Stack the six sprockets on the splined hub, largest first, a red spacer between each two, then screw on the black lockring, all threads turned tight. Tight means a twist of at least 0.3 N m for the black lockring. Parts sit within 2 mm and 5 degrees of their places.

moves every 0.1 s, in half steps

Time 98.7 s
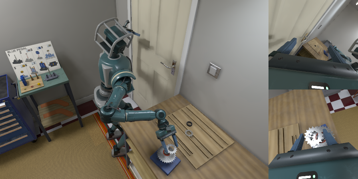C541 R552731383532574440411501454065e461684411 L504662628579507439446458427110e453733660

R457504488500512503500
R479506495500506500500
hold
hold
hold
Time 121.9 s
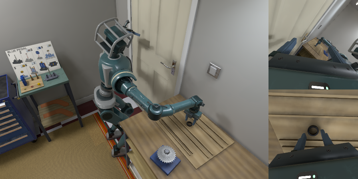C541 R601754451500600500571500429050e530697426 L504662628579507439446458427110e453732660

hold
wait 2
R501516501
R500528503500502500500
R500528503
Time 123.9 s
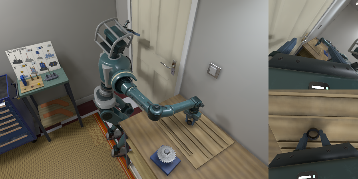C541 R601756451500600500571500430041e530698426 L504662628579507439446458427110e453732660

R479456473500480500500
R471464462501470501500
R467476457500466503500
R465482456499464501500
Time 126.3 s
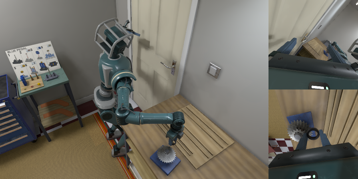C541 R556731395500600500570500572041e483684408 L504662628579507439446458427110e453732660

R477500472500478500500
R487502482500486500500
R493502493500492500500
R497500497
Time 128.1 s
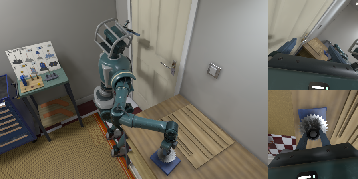C541 R547735383500600500562500578041e476684408 L504662628579507439446458427110e453733660

hold
hold
R500502500499544501490
R500502500499590501500
R500504500499606501500e499498501
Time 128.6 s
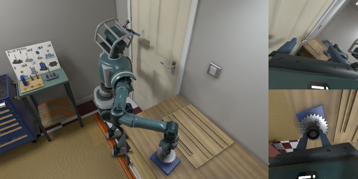C541 R547735383500600500584500554040e476684408 L504662628579507439446458427110e453733660

R500504500499608499500
R500504500499608499500e497502500
R500504500499608499500
R500504500499606499500
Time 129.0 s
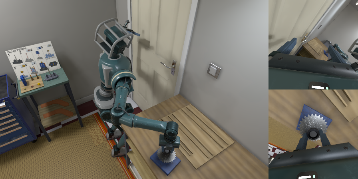C541 R547736383500600500597500476040e476684408 L504662628579507439446458427110e453732660

R501504499499606499500e500498500
R501504499499608499500
R501504499499608499500e497504500
R501504499497606500500
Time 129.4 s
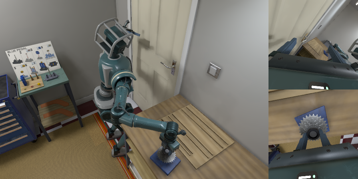C541 R547736383499600501549501413040e476683408 L504662629579507439446458427110e453732660

R501504499497606500500
R501504499496606498500
R501504499496608498500e497502500
R501504499497608500500
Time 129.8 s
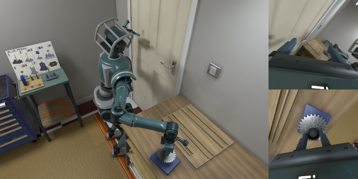C541 R547736383500600501471501404040e476683408 L504662628579507439446458427110e453733660

R501504499497606500500
R501504499497606500500
R500504497497608500500e496498501
R500504497496608501500
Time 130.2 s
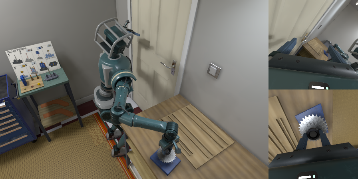C541 R547736383500600502411501455040e476682408 L504662629579507439446458427110e453733660

R500504497496608501500
R500504497497606500500e500498500
R500504497497608500500
R500504497497608500500
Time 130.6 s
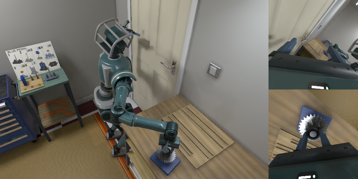C541 R547736383500600501406500533040e476681408 L504662629579507439446458427110e453733660

R500504497497608500500e500498500
R500504497497608500500
R500504497497608500500
R500504497497608500500e500498500
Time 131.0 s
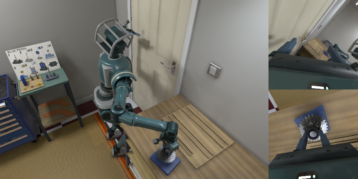C541 R547736383500600501459499591040e476680408 L504662628579507439446458427110e453732660

R500504497497602500500
R499504499497562500500
R499504499499522501500
hold
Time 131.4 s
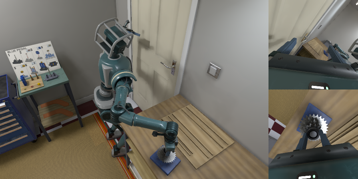C541 R547736383500600501506499600040e476680408 L504662628579507439446458427110e453733660

hold
R500500500500500500500
hold
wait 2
R499502499499454501510
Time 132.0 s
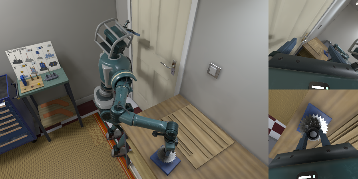C541 R547736383500600501502499600041e476680408 L504662628579507439446458427110e453732660

R499504499499408501508
R500502500499392501500e501506499
R500500500500390500500
R500500500501390501500
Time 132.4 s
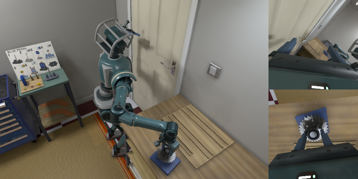C541 R547736383500600500429500570048e476681408 L504662628579507439446458427110e453733660

R500500500501392501500e500504500
R503500500500390500500
R501500499500388500500
R499500499499390501500e501504499
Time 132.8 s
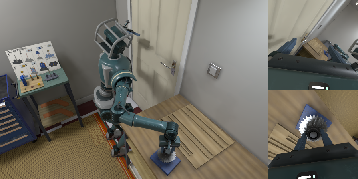C541 R547736383500600500400500494048e476681408 L504662628579507439446458427110e453732660

R500500500500390500500
R501500501501390501500
R500500500500392503500e500506500
R500500500500392500500
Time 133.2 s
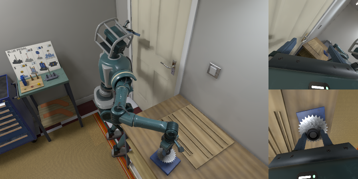C541 R547736383500600500437500422048e476682408 L504662628579507439446458427110e453732660

R500500500500390500500
R500500500501390501500e500504500
R500500500501390501500
R500502500500390500500
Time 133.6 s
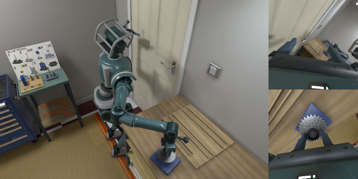C541 R547736383500600500515500401048e476682408 L504662628579507439446458427110e453732660

R500500500500392500500e497508500
R500500500500390500500
R500500500500390503500
R500500500500390503500
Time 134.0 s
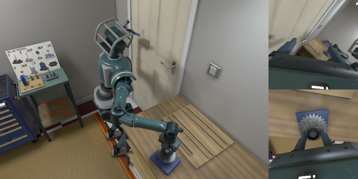C541 R547736383499600500583500444048e476683408 L504662628579507439446458427110e453733660

R500500500500390500500e501504499
R500500500500390500500
R500500500501390501500
R500500500501392501500e500504500
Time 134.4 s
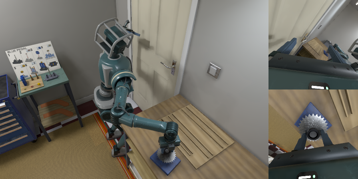C541 R547736383500600500597500524048e476683408 L504662628579507439446458427110e453732660

R500500500500392500500
R500500500499390501500
R500500500500398503500e500506500
R500500500501438501500
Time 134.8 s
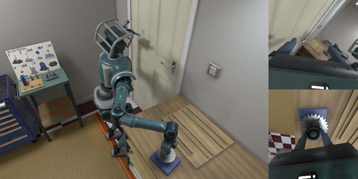C541 R547736383500600500554500584048e476684408 L504662628579507439446458427110e453732660

R500500500500478500500
hold
R500500500500500500500
hold
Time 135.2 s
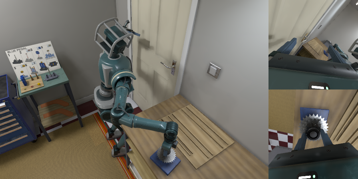C541 R547736383500600500550500586048e476684408 L504662628579507439446458427110e453733660

R500500500500508500460
R500500500500546500460
R500500500500588500460
R500500500499606499490e500500500
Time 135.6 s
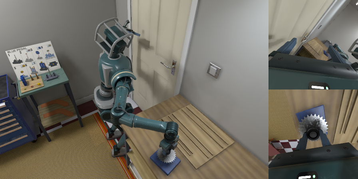C541 R547736383500600500583500556041e476684408 L504662628579507439446458427110e453733660

R500500500499608499490
R500500500499610499490
R500500500499610499500e500498500
R500500500499608499500
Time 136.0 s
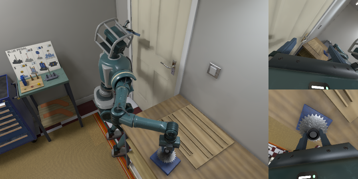C541 R547736383499600500597501477041e476683408 L504662628579507439446458427110e453733660

R500500500499608499500
R501500499499608499500e496500501
R501500499497610497500
R501500499497610497500
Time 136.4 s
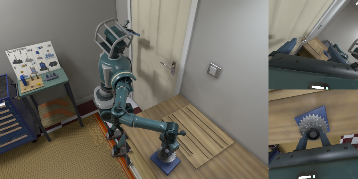C541 R547736383499600501549502413041e477683408 L504662628579507439446458427110e453732660

R501500499497610497500e497500500
R501500499496610498500
R501500499496610498500
R501500499496612498500e497498500
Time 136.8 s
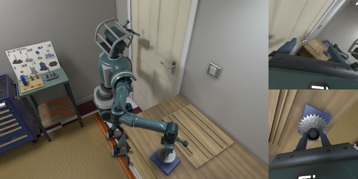C541 R547736383500600502469502405041e477682408 L504662628579507439446458427110e453733660

R501500499496610498500
R500500497494610500500
R500500497496610501500e500498500
R500500497496610501500
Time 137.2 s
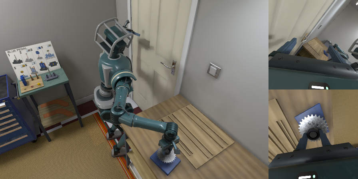C541 R547736383500600502409501459041e476682408 L504662628579507439446458427110e453732660

R500500497496604501500
R500500497496578501500
R500500497497550503500
R500500497499540501500e504506499
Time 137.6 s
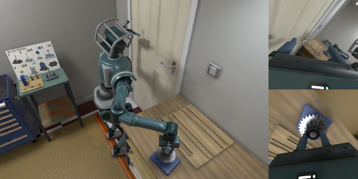C541 R547736383501600501401501512041e476681408 L504662628579507439446458427110e453733660

R500500497499538501500
R500500497499536501500
R500500497499540501500
R500500497499566501500
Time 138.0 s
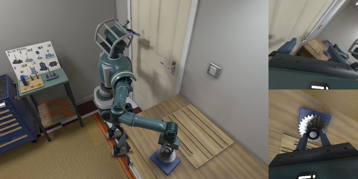C541 R547736383501600501410500543041e476681408 L504662628579507439446458427110e453732660

R500500497499594501500
R500500497499606501500e503500500
R500500497499610501500
R500500497500610500500
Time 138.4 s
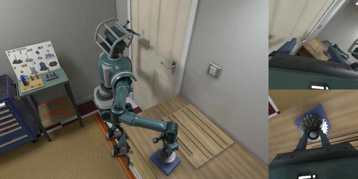C541 R547736383500600500467500595041e476681408 L504662628579507439446458427110e453733660

R499500499500604500500e500498500
R499500499500564500500
R499500499500522500500
hold
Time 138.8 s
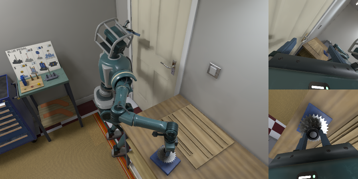C541 R547736383500600500506500600041e476680408 L504662628579507439446458427110e453732660

hold
R499500499500454500510
R499500499499408501507
R500500500499390501500e501504499
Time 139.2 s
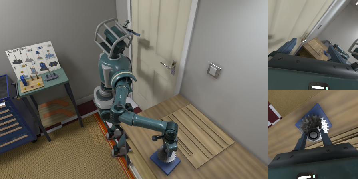C541 R547736383500600500463500593048e476680408 L504662628579507439446458427110e453733660

R501500501501390501500
R500500500501390501500
R500500500500390500500e501504499
R500500500500390500500
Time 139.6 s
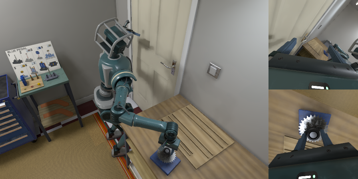C541 R547736383500600500406500535048e476681408 L504662628579507439446458427110e453733660

R500500500500390500500e501506499
R500500500500392503500
R500500500500392503500e500506500
R500500500500390500500
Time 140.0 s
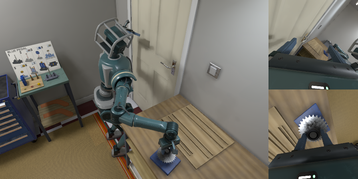C541 R547736383500600500411500455048e476682408 L504662628579507439446458427110e453732660

R500500500500390500500
R500500500501390501500e500506500
R500500500501390501500
R500500500500392500500
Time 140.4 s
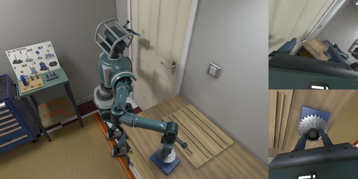C541 R547736383500600500474500403048e476682408 L504662628579507439446458427110e453733660

R500500500500392500500e501504499
R500500500500390503500
R500500500499390501500
R500500500500392500500e501504499
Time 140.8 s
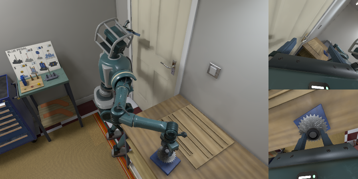C541 R547736383500600500554500416048e476682408 L504662628579507439446458427110e453732660

R500500500501390501500
R500500500501390501500
R500500500501390501500e500504500
R500500500500390500500
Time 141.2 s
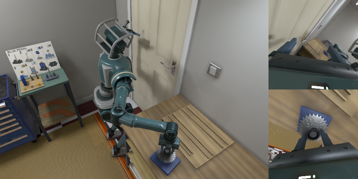C541 R547736383500600500599500483048e476683408 L504662628579507439446458427110e453733660

R500500500500390500500
R500500500501390501500e504504499
R500500500500390503500
R500500500499392501500
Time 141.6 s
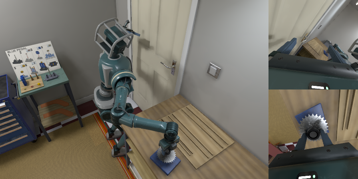C541 R547736383500600500579501562048e476684408 L504662628579507439446458427110e453732660

R500500500500398500500e501506499
R500500500501438501500
R500500500501478501500
R500500500500496500500
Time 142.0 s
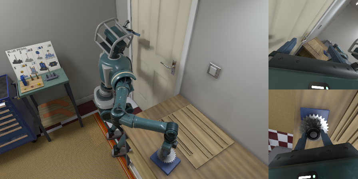C541 R547736383500600500549500587048e476684408 L504662628579507439446458427110e453732660

hold
R500500500500510500460
R500502500500548500460
R500502500499588499460
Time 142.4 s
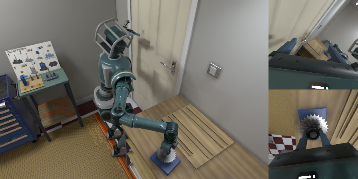C541 R547736383500600500569500572041e476684408 L504662628579507439446458427110e453733660

R500504500499606499490
R500504500499610499490e501504499
R500504500499610499490
R500504500499608499500
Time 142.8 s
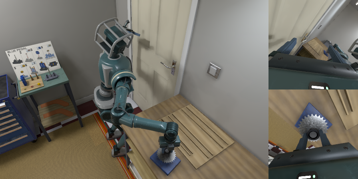C541 R547736383499600501600501498040e476684408 L504662628579507439446458427110e453732660

R500504500499610499500
R501504499499610499500e496500501
R501504499499610499500
R501504499496610498500
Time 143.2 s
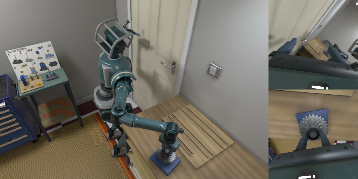C541 R547736383499600501566501425040e477683408 L504662628579507439446458427110e453733660

R501504499496610498500e497500500
R501504499496610498500
R501504499496608498500
R501504499496610498500e497500500
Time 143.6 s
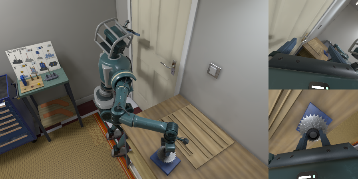C541 R547737383500600502488502401040e476682408 L504662628579507439446458427110e453733660

R501504499496610498500
R501504499497604500500
R500504497496578501500
R500504497496552501500
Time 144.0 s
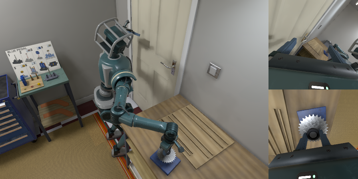C541 R547737383500600502429501430040e476682408 L504662628579507439446458427110e453733660

R500504497496540501500
R500504497496536501500e500502500
R500504497496534501500
R500504497496540501500
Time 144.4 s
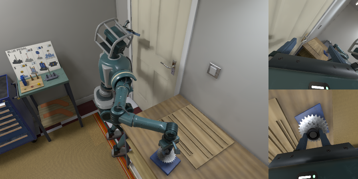C541 R547737383500600502412501453040e476682408 L504662628579507439446458427110e453733660

R500504497496566501500
R500504497496594501500e500500500
R500504497497608503500
R500504497499610501500
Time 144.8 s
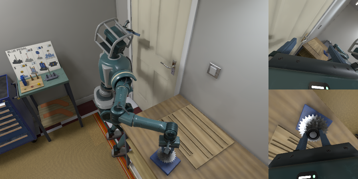C541 R547737383501600501402500521040e476681408 L504662629579507439446458427110e453732660

R500504497499610501500e503496500
R500504497499610501500
R500504497499608501500e503498500
R500504497499610501500
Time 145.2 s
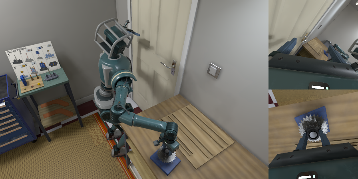C541 R547737383500600501450500586040e476680408 L504662629579507439446458427110e453733660

R500504497499610501500e503498500
R500504497499602501500
R499504499499564501500
R499504499499522501500
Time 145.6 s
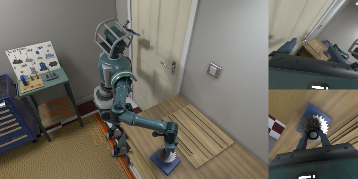C541 R547737383500600500507500600040e476680408 L504662628579507439446458427110e453732660

hold
hold
R499502499499454501510e501504499
R499502499499408501508
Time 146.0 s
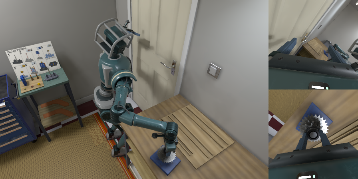C541 R547737383500600500484500599046e476680408 L504662628579507439446458427110e453732660

R499500499499390501500e501504499
R500498500500390503500
R500498500501390501500e501508499
R500500500500390500500
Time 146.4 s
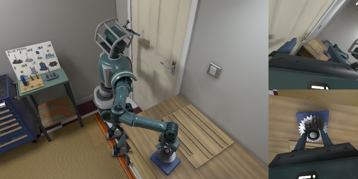C541 R547737383500600500416500554048e476681408 L504662628579507439446458427110e453732660

R501500499500392500500
R500500500499392501500e500502500
R500500500499390501500
R500500500501390501500e500504500
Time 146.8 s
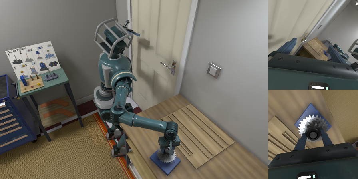C541 R547737383500600500403500475048e476681408 L504662628579507439446458427110e453733660

R500500500501390501500
R500502500500390500500e501504499
R500500500500390500500
R500500500501392501500e500504500
